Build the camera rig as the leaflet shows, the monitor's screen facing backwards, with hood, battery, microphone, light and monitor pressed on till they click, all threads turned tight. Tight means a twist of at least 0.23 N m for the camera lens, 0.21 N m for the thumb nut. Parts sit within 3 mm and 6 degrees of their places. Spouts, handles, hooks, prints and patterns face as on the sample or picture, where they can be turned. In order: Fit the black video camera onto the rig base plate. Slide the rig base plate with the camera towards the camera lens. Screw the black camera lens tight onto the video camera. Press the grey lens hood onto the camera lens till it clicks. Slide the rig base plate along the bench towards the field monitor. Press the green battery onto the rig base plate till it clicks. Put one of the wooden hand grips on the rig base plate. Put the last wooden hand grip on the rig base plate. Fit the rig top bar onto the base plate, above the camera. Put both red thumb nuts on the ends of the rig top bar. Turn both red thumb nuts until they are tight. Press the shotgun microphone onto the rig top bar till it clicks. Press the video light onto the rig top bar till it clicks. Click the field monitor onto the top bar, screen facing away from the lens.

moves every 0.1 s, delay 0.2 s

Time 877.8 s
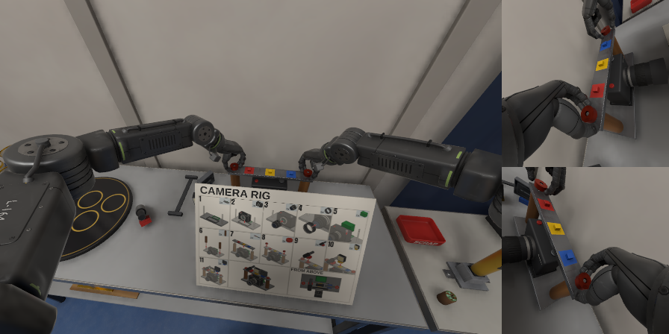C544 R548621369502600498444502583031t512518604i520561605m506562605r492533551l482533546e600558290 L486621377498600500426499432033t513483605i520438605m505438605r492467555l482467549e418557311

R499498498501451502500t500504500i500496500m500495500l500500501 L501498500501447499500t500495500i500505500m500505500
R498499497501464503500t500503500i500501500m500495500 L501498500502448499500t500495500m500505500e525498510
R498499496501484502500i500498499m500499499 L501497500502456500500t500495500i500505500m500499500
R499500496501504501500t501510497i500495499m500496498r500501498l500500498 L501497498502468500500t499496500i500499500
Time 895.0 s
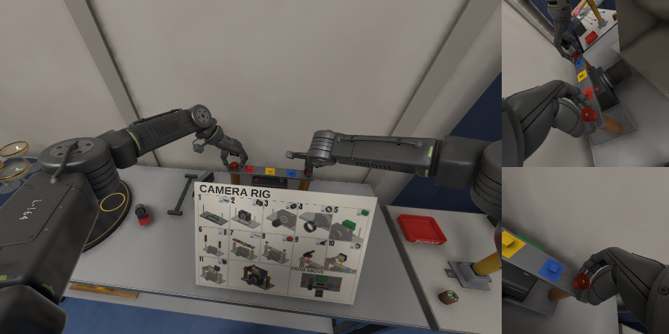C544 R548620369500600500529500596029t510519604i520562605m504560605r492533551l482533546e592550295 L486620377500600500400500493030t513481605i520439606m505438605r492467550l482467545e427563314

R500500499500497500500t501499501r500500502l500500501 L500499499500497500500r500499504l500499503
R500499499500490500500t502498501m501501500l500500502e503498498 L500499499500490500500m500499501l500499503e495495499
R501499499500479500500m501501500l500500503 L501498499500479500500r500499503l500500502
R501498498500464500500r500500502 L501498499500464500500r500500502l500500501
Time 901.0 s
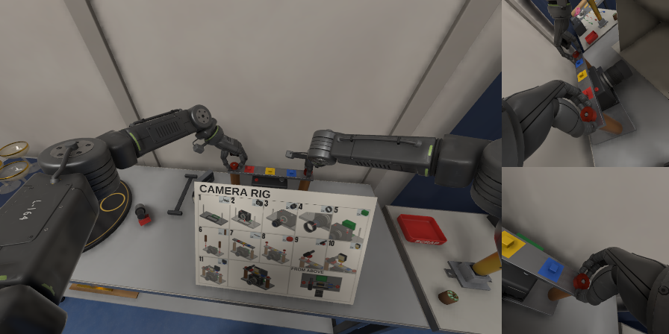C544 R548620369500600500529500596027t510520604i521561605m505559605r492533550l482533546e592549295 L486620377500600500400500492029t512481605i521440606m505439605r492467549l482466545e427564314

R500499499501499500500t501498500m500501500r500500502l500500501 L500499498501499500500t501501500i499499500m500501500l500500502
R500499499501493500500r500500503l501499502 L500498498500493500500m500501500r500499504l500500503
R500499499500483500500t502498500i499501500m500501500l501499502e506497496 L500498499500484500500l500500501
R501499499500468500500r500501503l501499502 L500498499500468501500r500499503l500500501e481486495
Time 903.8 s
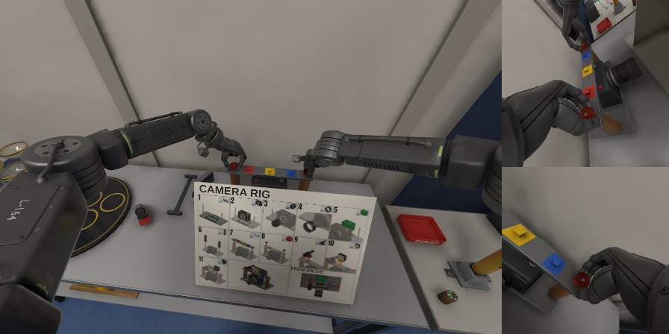C544 R548620369499600500520501598021t511523604i520557605m505556605r492534550l482534545e593549294 L486620376499600500401499483019t515475604i520445605m505442605r492466548l482466544e424563313

R499497500500495499500t501500500i500503500m500502500e499498500 L500497500500495499500t499501500i500498500m500498500e499496499
R500498500500480500500t501500500i500503500m500503500 L500498500500480500500t499502500i500498500m500498500
R501499499500463500500t501499499i500503500m500503500 L500498499500463501500t499502500i500497500m500497500
R501499498500451500500t501498499i500503500m500504500e517499489 L500499498500451500500t499503500i500497500e480470496
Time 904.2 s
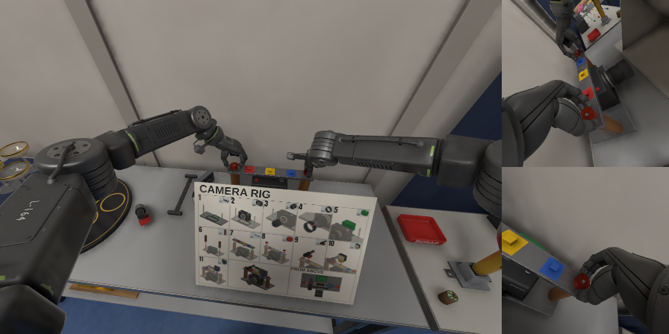C544 R548620369500600500520500598027t510520604i520560605m505559606r492534551l482534546e593549295 L486620377500600500401500483024t515478604i521443605m506440605r492466550l482467545e424563313

R501499498500445500500t501498499i500501500 L501498498501446499500m500500499
R501498499501444500500t501497500r500500501l500500501 L501499497501444498500i500499499m500501500e500459500
R502498501501444501500t501498501r500500502l500499502 L501499496500444498500t499502500i500498500r500500502l500500501e507471502
R502498502501443501500t501502501i500498501m500496500r499500505l500499504 L502499497500443498500t498497500i499504500m500502501r500500506l500501505
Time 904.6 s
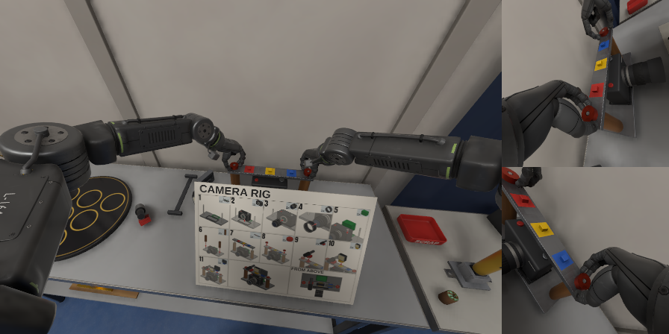C544 R548620369501600498465502594032t511518604i520562605m505562606r492534551l482534546e598549291 L486620377498600500425498434029t514481604i521440605m506439604r492466550l482467545e419551312

R501498501501441502500t501504501i500496501m500494500 L502498499501441498500t498495500m500504500
R500498499501441503500t501505500i500496500 L501497501502441499500i499505500m499500500
R498498498501450503500t501505500i500494500m500494500 L500497501503450500500t500496500i500499500
R497499496501463503500t500505500i500498500m500494500 L499498500502464500500t500496500
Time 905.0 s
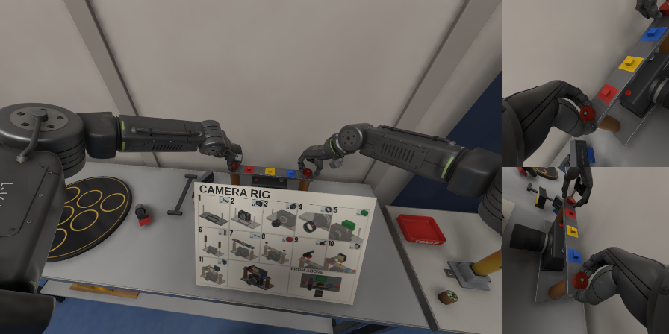C544 R549620370502600499417502556026t512520605i520560606m505558606r491533556l482533550e596560292 L486620376499600498478498403024t512477604i520442606m506439606r492466555l482468550e423547313

R498499496501485502500t500504500m500499499 L499498499502485500500t501497499i499504499m500503499e511500503
R499500496501506500500t501505499i500496499m500497498r500500499 L500499498501506500500t502490497i499508498m500506498r500500498l501499499
R500500497501528499500t502512496i499493498m500494497r500500498l501501498e519488489 L501500498500528500500t502483494i499511497m500509497l501500498
R499500497500544499500t503518494i499490497m500490496r500500497 L500500497500544500500t501488496i499507498m500504499r500500497l501500498
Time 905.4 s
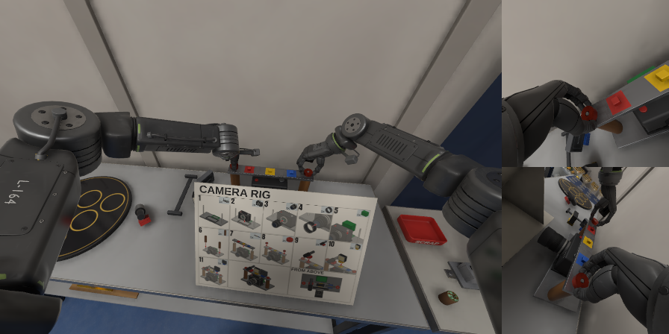C544 R549620369499600500406500533023t512522605i520558606m505556606r491534556l482533550e593564294 L487620376500600500503500400023t512477604i520442605m505441604r492466555l482467550e427547314

R499500497501553500500l501500498 L499499497499553499500i499507499l500500498e479502493
R498499497501555500500t504517495r500500498l500500498 L499499498500555499500t502489497i499508498m500504499r500500498l500500498
R498499496501555501500r500500498l500500498e500466500 L499499499501555499500t503488497i499510498m500507499r500500498l500500498
R498499497501555501500r500500498e493476504 L499499499501555499500t503486496i499512497m500508498r500500498
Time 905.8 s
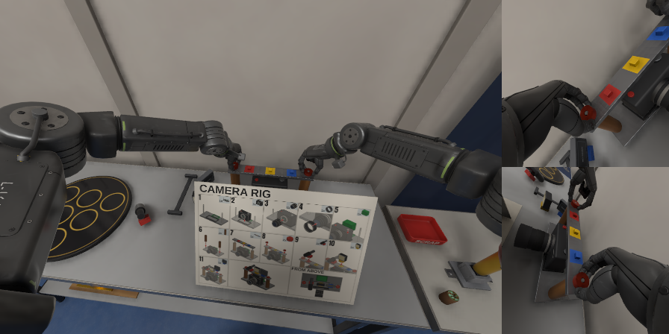C544 R549620369502600499434502575020t511523604i520556605m506555605r491534553l482533548e599554291 L486620376499600498454498411022t511475604i520441605m505440604r492466552l482467547e421547312

R497499497502556501500t505517495r500500498l501500498 L499499499501556499500r500500498l500499498
R497498498503558501500 L499499498500558498500t503484495r500500498
R497498499503552500500r500500498l500501498 L500499498500552497500r500500498l500499498
R497498499503542500500t505515495i498492498m499492497l500500499 L500499497500543497500t502485496i499509498m500505499
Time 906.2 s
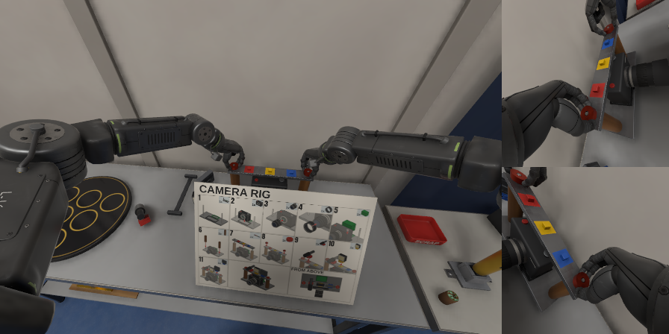C544 R548620369501600498488502599020t511524604i520557605m506555605r492533550l482533545e597548292 L486620376497600499412497453021t512476604i520443605m505442604r492466550l482466545e419557312

R498498499502528500500t502507498i499497499m500496499 L501499497501529498500t501493498i499504499m500502499
R498498499502516500500t500501500i500501500m500501500r500500501l500500501 L501499498501517499500t501500500i500499500m500499500r500500501l500500501
R499498499501508500500t501500500i501502500 Lt501501500i500498500m500499500
Rt501499500i501502500m500502500 L500499498500504500500t500501500i500498500m500498500
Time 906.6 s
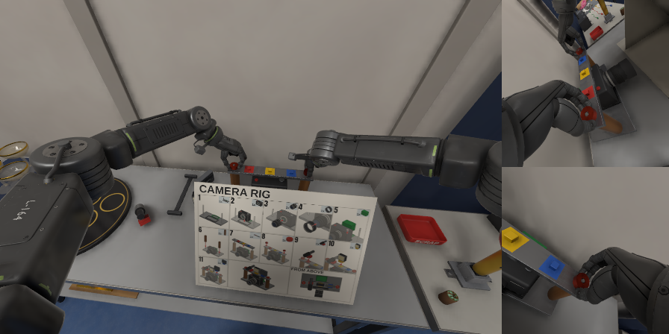C544 R548620369500600499526501597021t510522604i520557605m505556605r492533549l482533545e592549295 L486620376500600500401500489023t512478604i520443605m504442604r492466549l482466544e425563313

Rt501499500i500503500m500502500 Lt500501500i500497500m500497500
Rt501497500i500504500m500504500 Lt500502500i500497500m500497500
Rt502495500m500505500r500500502l501499502 L500499499
Rt502496500m500503500r500501503 Lt500502500m501500500
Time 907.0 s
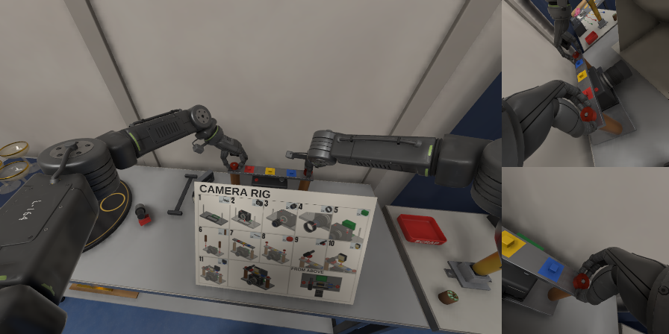C544 R548620369500600500529500596027t510520604i521560605m505559605r492533550l482534545e592549295 L486620376500600500400500493028t512480604i520439605m504439605r492466550l482466545e427564314

Ri499500500l501499502 Lt501503500r500500503l500500501
R500499499500495500500t501500500r500501503e499496500 L500498499501494500500l500500503
R500498499500487500500r500500502l500500501e505497497 L501498499500487500500m500500501r500501503e492493498
R501498499500473500500l500500502 L500498500500473501500r500500502l500500502
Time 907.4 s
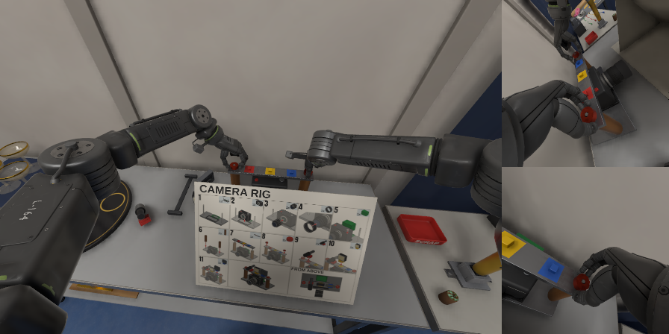C544 R548620369500600500528500596033t512516604i520562605m505562605r492534553l482533548e592549295 L486620377500600500400500492032t512482604i520438605m505438605r492466552l482466546e426564314

R501499498500459500500r500500501 L500499499500458501500r499500503l500501503
R501500498500449501500e517501489 L501499499501448500500
R501499498500445501500 L502499497501445499500l500500501
R501498500501444501500 L502498496501445498500l501500501
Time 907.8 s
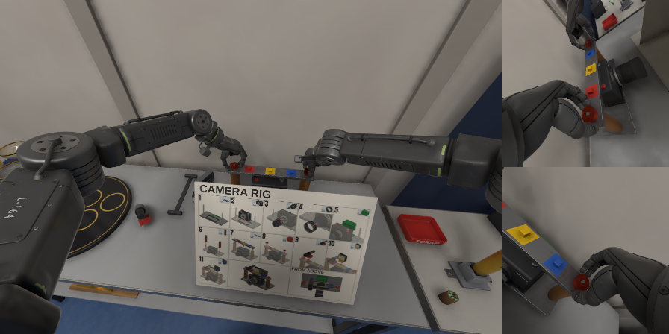C544 R548620369501600498491502600032t512517604i520562605m505562605r492534555l482533550e597548292 L486620377498600500411498455032t513483604i520438605m505438605r492467555l482467549e420557312

R502498501502443501500 L501499496500444498500e509472502
R501498501502442501500t500505500i500496500m500495500 L501498498501442498500t500495500i500505500m500506500e514485504
R501498500501440502500 L501498500502440498500
R499498499501443503500i500496500m500495500 L501497501502444499500i500505500m500501499e527499509
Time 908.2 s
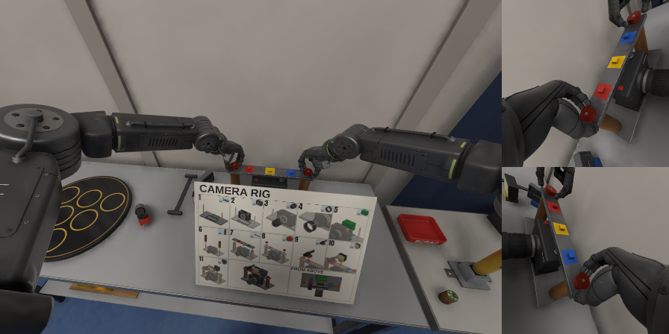C544 R549620370502600498435502576030t513518604i520561605m505561605r492534555l482533550e599554291 L486620376498600498452498412031t513482604i520439605m505439606r491467556l482467550e421547312

R498499497501453503500t500504500i500501500m500495500 L500497501502453499500t500496500i499500500m500499499
R498499496501470503500t500504500m500499500 L500498499502470500500t500496500
R499499496501491501500t500499500i500499500m500499500 L500499498501491500500t500501500i500501500m500501500
R499500497501513500500t501506498i500496499m500496498r500500499 L500500498501513500500t501496499i500506499m500504499r500499499l500500499
